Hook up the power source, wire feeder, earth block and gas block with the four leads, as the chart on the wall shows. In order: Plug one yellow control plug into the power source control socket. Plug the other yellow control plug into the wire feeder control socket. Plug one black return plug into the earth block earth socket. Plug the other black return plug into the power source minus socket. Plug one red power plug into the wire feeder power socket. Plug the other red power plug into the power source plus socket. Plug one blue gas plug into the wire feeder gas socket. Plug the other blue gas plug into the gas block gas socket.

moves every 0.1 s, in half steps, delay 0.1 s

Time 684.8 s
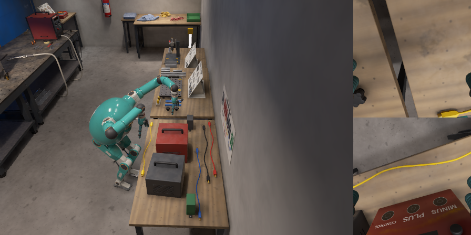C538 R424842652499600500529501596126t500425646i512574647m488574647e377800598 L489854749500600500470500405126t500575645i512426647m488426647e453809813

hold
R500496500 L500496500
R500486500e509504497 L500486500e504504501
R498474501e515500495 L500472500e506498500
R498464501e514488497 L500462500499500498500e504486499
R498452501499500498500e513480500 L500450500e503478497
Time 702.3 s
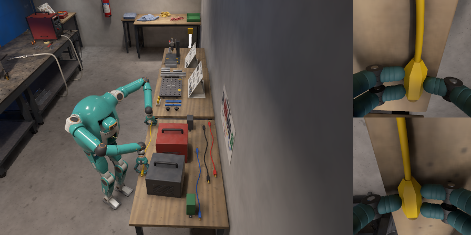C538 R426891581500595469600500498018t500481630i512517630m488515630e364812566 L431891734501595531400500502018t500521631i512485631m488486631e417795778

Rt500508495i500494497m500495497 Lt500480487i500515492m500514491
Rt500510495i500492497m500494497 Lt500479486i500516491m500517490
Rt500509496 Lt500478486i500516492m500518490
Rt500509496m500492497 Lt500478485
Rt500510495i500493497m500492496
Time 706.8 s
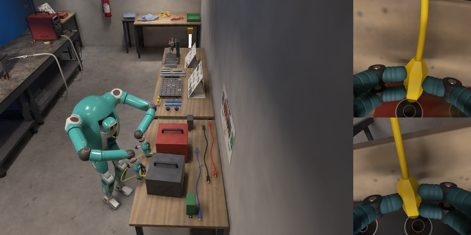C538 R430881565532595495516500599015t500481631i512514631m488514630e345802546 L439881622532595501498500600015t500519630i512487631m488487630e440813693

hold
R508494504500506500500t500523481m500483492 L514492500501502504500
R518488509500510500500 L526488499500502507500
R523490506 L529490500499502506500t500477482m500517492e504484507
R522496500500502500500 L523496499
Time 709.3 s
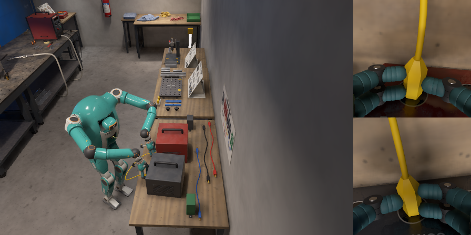C538 R439879565531595493521500598015t500482631i512514631m488514631e352803552 L449879621529596500499500600015t500519630i512487632m488486631e441810695

R492498503 L492500498
R492498503 L493500500
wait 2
R494498502t500512492i500491494m500490495 L493500500501500502500t500488492i500509495m500509496
R495498503t500499500i500499500m500499500 L494500499t500499500i500501500m500501500
Rt500498500i500502500m500501500 Lt500502500i500498500m500499500
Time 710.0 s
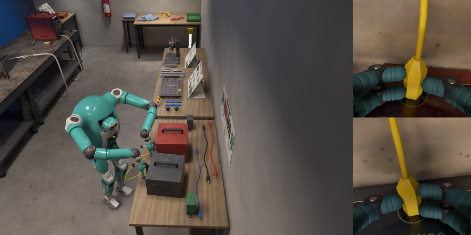C538 R439879565532595493521500598015t500482631i512514632m488514631e351803551 L449879621529596500499500600015t500519630i512487632m488486631e441810695

Rt500497500i500503500m500503500 Lt500503500i500497500m500497500
Rt500497499i500504499m500505500 L497500499t500504500i500496500m500495500
R499498498t500493499i500508500m500509500 L498496501t500507499i500492499m500492500
R493486500t500488500i500514500m500514500 L488472503t500512499i500486499m500486500
R485470503t500491500i500512499m500511500 L474448508500498500500t500508500
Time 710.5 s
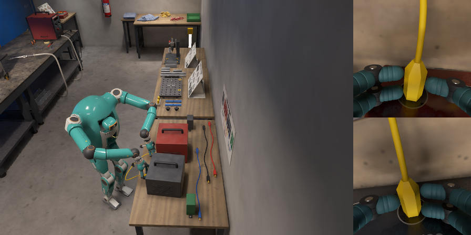C538 R438879566531595493521500598024t500477630i512518631m488518631e351803551 L448879621528596500499500600025t500524630i512482632m488482631e441810695

R477458501500502500500t500496500i500507499 L468434534500488500500t500504500
R470452499500504500500e475462481 L467432561498480501500
R466448496500506500500t500501499 L470440581498474501500t500499500i500499500
R463450496500508500500 L473450593498470501500t500499500
R462454494500510500500 L474454597499468503500e511470577
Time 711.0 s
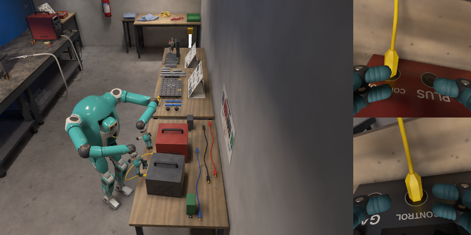C538 R432868566532595492523500597043t500469630i512529631m488529631e345795546 L440862633528596502486501599044t500531630i512470631m488470631e444803704

R461456493501510502500 L476454596498468504500
R461454488501512502500 L476454596498470504500
R461454488500512500500 L476456596499470503500
R459456489500512500500 L477456598499468503500
R459456489500512500500 L477456598499468503500
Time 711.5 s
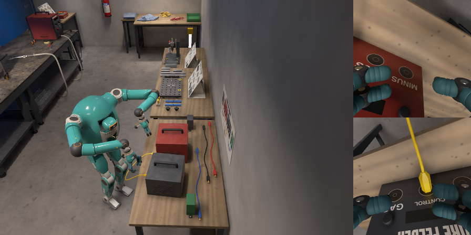C538 R421855563531594489533500594043t500469629i512529631m488529631e335787541 L433850659524597507459504591044t500531630i512470631m488470631e445795726

R462456490500512500500 L481456597499468503500
R461456488500514500500 L488456597499468503500
R461456488500514500500 L506456595499468503500
R461456488501512502500 L527456593498470504500
R461456488501512502500e463470496 L547458587497472502500
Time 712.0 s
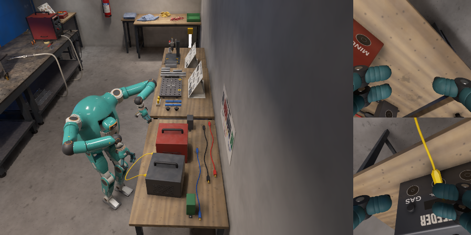C538 R410843560530594485545500589043t500469629i512529631m488529631e325780539 L430838686520597511434505575044t500531630i512470631m488470631e436784752

R461456488500512500500e463470499 L559460581498474501500
R459456489500512500500 L566462576499474503500
R462456490500512500500 L566462576499474503500
R461460488501514502500 L567464578498474501500
R462456490500514500500 L567462578497474499500
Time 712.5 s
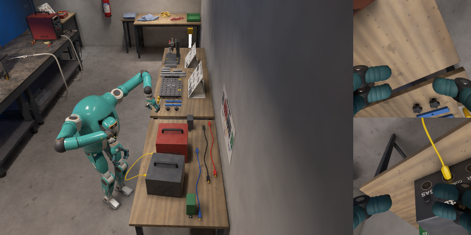C538 R398831557528594481555500584043t500469629i512529631m488529631e314773538 L446827708514598513417504556044t500531630i512470631m488470631e418773773

R461454488500512500500 L566462576500476500500
R459456489500512500500 L566462576500476500500
R461456488500512500500 L566462576498474501500
R461456488500512500500 L567462578498474501500
R461458488501512502500 L566462576500476500500
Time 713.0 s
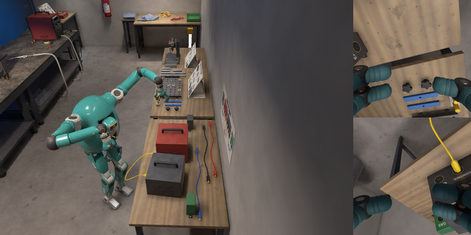C538 R387819554526594478564500577043t500469629i512529631m488529631e303768538 L465816730509599514406504534044t500531630i512470631m488470631e410769778

R462458490500512500500 L564464573500476500500
R467464491500510500500 L553470561500480500500
R477474494500508500500 L540478545500486500500
R488486496 L521488524500492500500
L507496507
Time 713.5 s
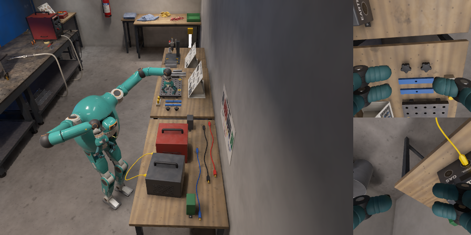C538 R378809551524594476572500570043t500469629i512529631m488529631e295765540 L480808748505599513401503515044t500531630i512470631m488470631e414771776

hold
L499500498501500497500
hold
L500500500
B501501500
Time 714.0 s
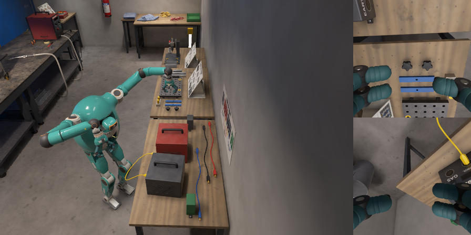C538 R377808551524594476572500569043t500469629i512529631m488529631e295765540 L480807749506599514401504513044t500531630i512470631m488470631e414771776

B507504496
B517510489
B530518482
B541524476
B548528472
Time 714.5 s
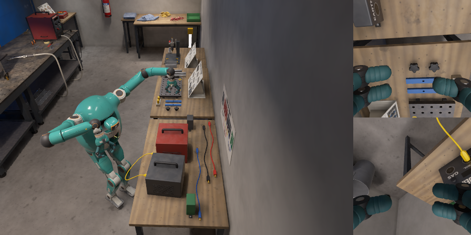C538 R381808549524594475574499567043t500469629i512529631m488529631e299765541 L490806744507599513401505516044t500531630i512470631m488470631e425771773

B551530470
B550530471
B545527473
B538522477
B528516483
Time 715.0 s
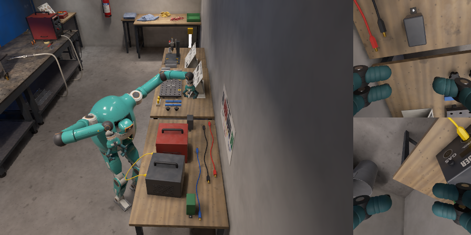C538 R400808543520594473581500559043t500469629i512529631m488529631e316765543 L530807724507599513404504527044t500531630i512470631m488470631e467771760

B516509490
hold
hold
hold
hold
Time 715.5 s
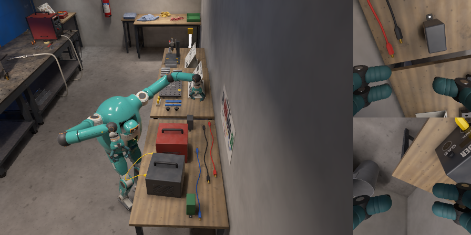C538 R405808540519594472583500556043t500469629i512529631m488529631e321765543 L540807717508599512405504530044t500531630i512470631m488470631e480771755

hold
hold
hold
hold
hold
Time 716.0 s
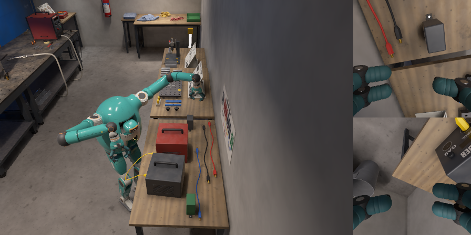C538 R405808540519594472583500556043t500469629i512529631m488529631e321765543 L540807717508599512405504530044t500531630i512470631m488470631e479771755

hold
L510528499503496500500
L520556498506492500500
L528578498507488502500
L533592496508486500500
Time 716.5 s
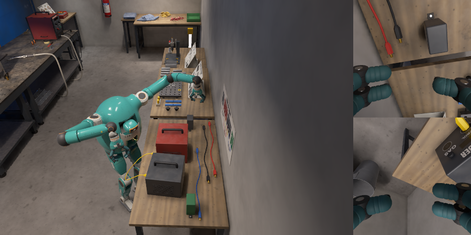C538 R404808540519594472583500556043t500469629i512529631m488529631e321765543 L542813717507599515404503527044t500531630i512470631m488470631e481772754

L534598498508486500500
L534598498508486500500
L533596496508486500500
L533596496508486500500
L533596496509486497500
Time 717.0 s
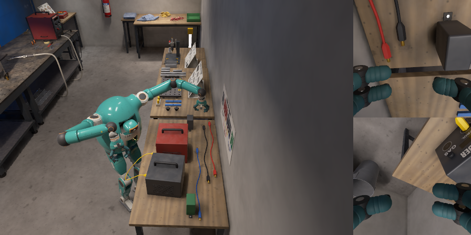C538 R404808540519594472583500556043t500469629i512529631m488529631e321765543 L551840716503597524401500514044t500531630i512470631m488470631e489783747

L531598498509488497500
L526600498506490500500e522548459
L520600498506492500500
L511586497
L503572500
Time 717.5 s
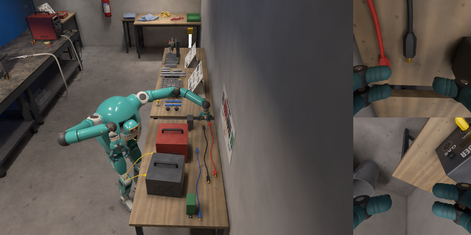C538 R405808540519594472583500556043t500469629i512529631m488529631e321765543 L559867716500595531400499503044t500531630i512470631m488470631e495797736

L500550500
L500534500
L500518500
hold
hold
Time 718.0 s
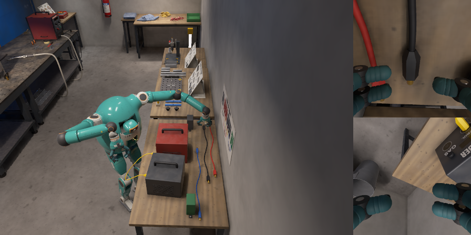C538 R405808540519594472583500556043t500469629i512529631m488529631e321765543 L559880716500595531400500502044t500531630i512470631m488470631e496804733

hold
L501510510
L503524517
L502536520
L502542520499500499500
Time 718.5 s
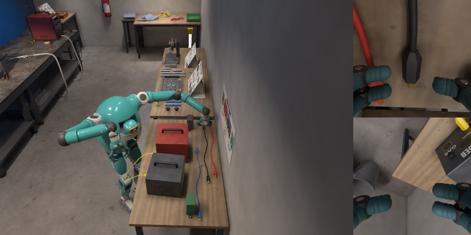C538 R404808540519594472583500556043t500469629i512529631m488529631e321765543 L559883718500595531400500503044t500531630i512470631m488470631e496805733

L501536513
L499528504
L500516500
L500506500
hold
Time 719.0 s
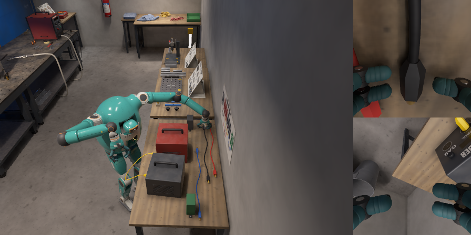C538 R405808540519594472583500556043t500469629i512529631m488529631e321765543 L559891720501595531400500503044t500531630i512470631m488470631e495809733

Lt500495500i500505500m500505500
Lt500494500
Li500505500m500505500
Lt500497500i500505500m500505500
Li500505500m500505500
Lt500498500i500505500m500505500
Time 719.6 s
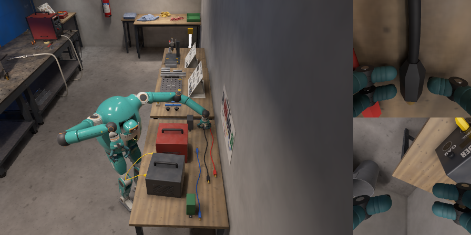C538 R405808540519594472583500556043t500469629i512529631m488529631e321765543 L559891720501595531400500503031t500525630i512477631m488477631e495809733

Lt500497500i500505500m500505500
Lt500497500i500505500m500505500
Lt500496500i500505500m500505500
Lt500501500i500500499m500505500
Li500500499m500505499
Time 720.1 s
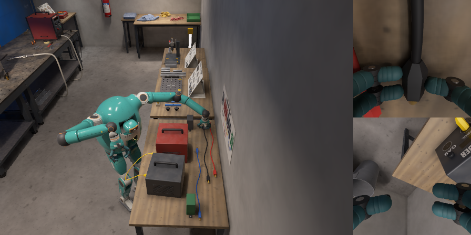C538 R404808540519594472583500556043t500469629i512529631m488529631e321765543 L559891720501595531400500503022t500522630i512482632m488484631e495809733

Lt500496497i500505498m500503498
Lt500486493i500511495m500509495
Lt500479488i500516492m500514491
Lt500478486i500517491m500517489
Lt500477485i500517491m500519489
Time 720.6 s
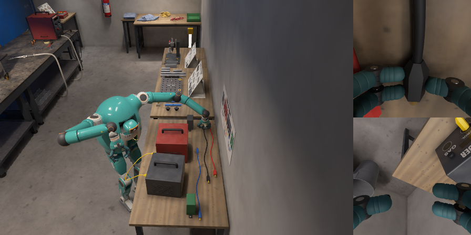C538 R405808540519594472583500556043t500469629i512529631m488529631e321765543 L559891720501595531400500503020t500521630i512485630m488485631e495809733

hold
hold
Lt500477484
L500496500
L500468497
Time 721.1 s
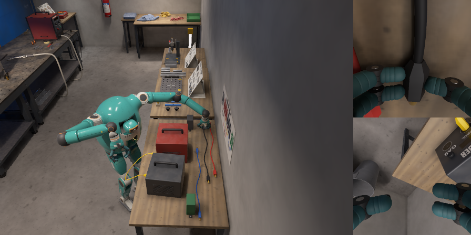C538 R404808540519594472583500556043t500469629i512529631m488529631e321765543 L559890720501595530400500503019t500521631i512485630m488485631e495809733

L502436493
L499406490503502497500
L496392490507506496500e497438520
L494392491513510490500
L492402494519516485500
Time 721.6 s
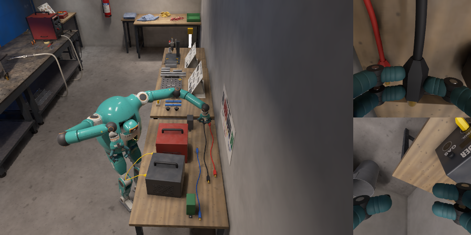C538 R404808540519594472583500556043t500469629i512529631m488529631e321765543 L559869718505594534400503506018t500520630i512485631m488486630e495799737

L490412498522520479500
L490422501523520478500
L489424500526520478500
L490426498524520479500
L492426500524522479500
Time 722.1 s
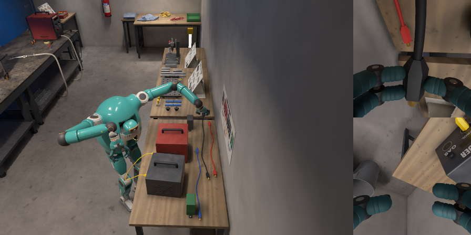C538 R405808540519594472583500556043t500469629i512529631m488529631e321765543 L557845718531581550406520527018t500520631i512485631m488485630e491787744

L490428501524522479500
L490428501526522478500
L490426501524522476500
L490428501523520478500i500517489
L491428503524520479500
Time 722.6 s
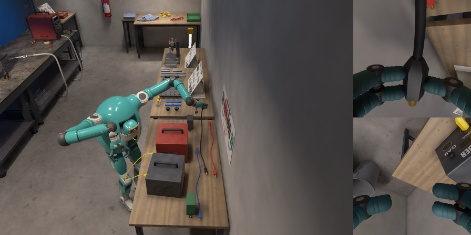C538 R405808540519594472583500556043t500469629i512529631m488529631e321765543 L555824719558559557419530551018t500520631i512485631m488485630e486779750

L491428503526522478500
L490428501526522478500
L490428501524520479500
L491428503523520478500m500518491
L493428504524522476500
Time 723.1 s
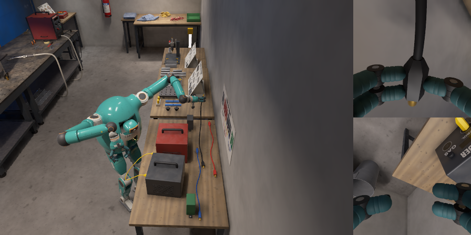C538 R405808540519594472583500556043t500469629i512529631m488529631e321765543 L553804719579531553438530573018t500520631i512486631m488485630e480774756

L491428503524522479500
L491428503524522479500
L491428503524522476500
L493428504524522476500e451474527
L493428504524522479500
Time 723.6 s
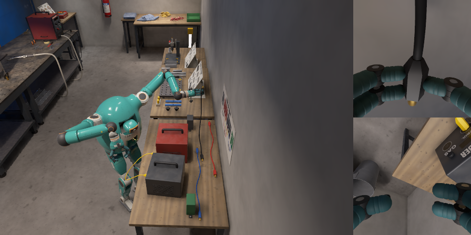C538 R405808540519594472583500556043t500469629i512529631m488529631e321765543 L551783720592502539461522590018t500520631i512485631m488485631e469766763

L493426504524522479500
L493428504524522476500i500518488
L493428504524522476500
L493426504522520479500
L496422504513512487500
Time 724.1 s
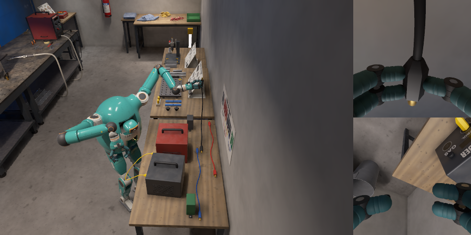C538 R405808540519594472583500556043t500469629i512529631m488529631e321765543 L549762720595475517484506599018t500520631i512485631m488485631e454758769

L499420501
L500428500501502499500
L501446496
L502462473500506500500e513508499
L504468449500512500500e530514496
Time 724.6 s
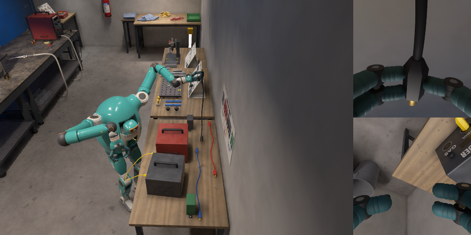C538 R404808540519594472583500556043t500469629i512529631m488529631e321765543 L549744720595471512488502599018t500520631i512485631m488485631e446755771

L506468425500518500500
L506464408500520500500
L506466397500522500500
L507468395501524499500i500518487m500517492
L507474401501522499500
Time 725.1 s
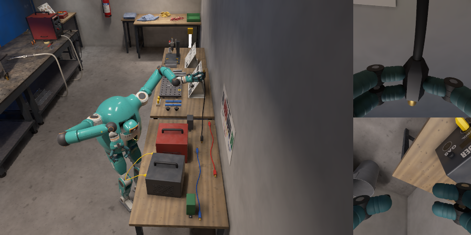C538 R405808540519594472583500556043t500469629i512529631m488529631e321765543 L551735696596471495506502600018t500520631i512485631m488485631e460760767

L507480410500520500500
L504486421499518499500
L504490432499516499500
L504494446500512500500
L502494465501508499500
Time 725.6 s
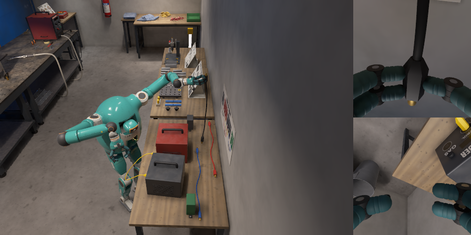C538 R405808540519594472583500556043t500469629i512529631m488529631e321765543 L552731673593471479523502597018t500520631i512485631m488485631e478769756

L500492483
L500488494500502500500
L500484500
L500484500
L500484500
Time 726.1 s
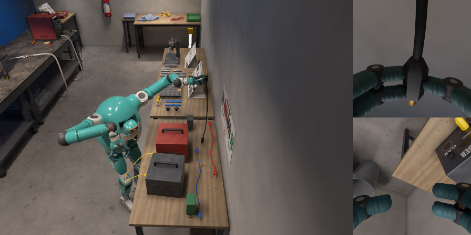C538 R405808540519594472583500556043t500469629i512529631m488529631e321765543 L552727670593471476526502597018t500520631i512485631m488485631e482771752

L500484500
L499488501
L499494501
hold
hold
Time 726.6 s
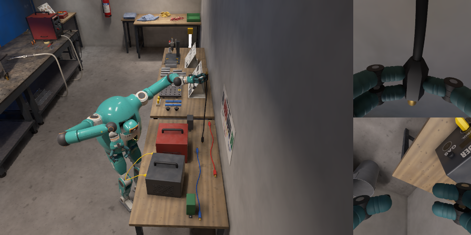C538 R405808540519594472583500556043t500469629i512529631m488529631e321765543 L552725669593471476526502597018t500520631i512485631m488485631e482771751

hold
Li500519486
hold
hold
hold
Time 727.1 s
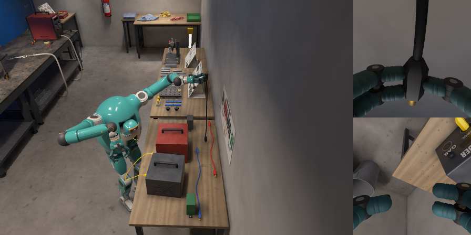C538 R405808540519594472583500556043t500469629i512529631m488529631e321765543 L552725669593471476526502597018t500520631i512485631m488485631e482771751

hold
L497470497
R501500501 L493436496500502500500
R510498510510504502500 L485412493500504500500e522488462
R519494520520508503500 L478398488500506500500e523482452
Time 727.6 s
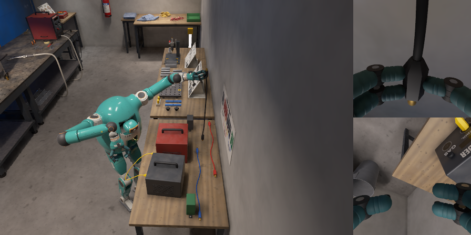C538 R405808541519594473583499556043t500469629i512529631m488529631e321765543 L551716669592471475526502596018t500520631i512485631m488485631e484771748

R529492530528512503500 L471390484500508500500e524476444
R533492535532514505500 L465392481500510500500i500519485m500516493
R536492537535514505500 L457390475499512499500
R536492537535514505500 L450390474499514499500
R535494536535516505500 L443394469500516500500
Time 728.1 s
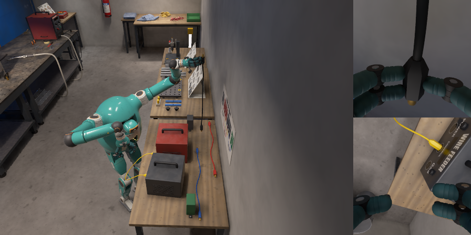C538 R413806550513599499589489544043t500469629i512529631m488529631e333765541 L542686663590471467536502593018t500520631i512485631m488485631e490763731

R536494537534516503500 L434392466499518499500
R536494537534514503500 L426390461499520499500
R535494536535514505500 L419394456500522500500
R533494535535514505500e533506499 L413414453500524500500
R535494536534516503500 L407436450499526499500
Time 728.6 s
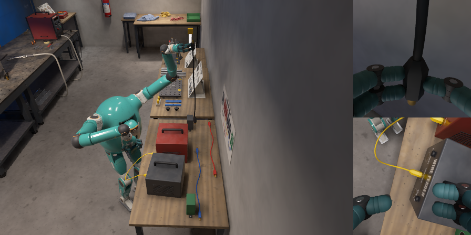C538 R423804561510595530595482525043t500469629i512529631m488529631e344767540 L521657652582472450553502585018t500520631i512485631m488485631e485745711

R535494539534516503500 L402464447499528499500
R535496539535514505500 L399490445499528499500e485482479
R536494537535514505500 L402500445499528499500
R535494536534514503500 L405500447500528500500
R535496536534516503500 L412498452500524500500
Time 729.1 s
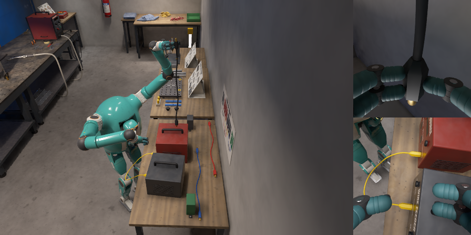C538 R433802572512581557598482505043t500469629i512529631m488529631e353771539 L494651637566471431573502568018t500520631i512485631m488485631e478736702

R533496537535516505500 L417498455500522500500
R533494537537514503500 L427500459500522500500
R535496539537514503500 L436500462500520500500
R535498539535516505500e516546496 L444498468500518500500
R535496539535516505500e517562495 L448498472500516500500
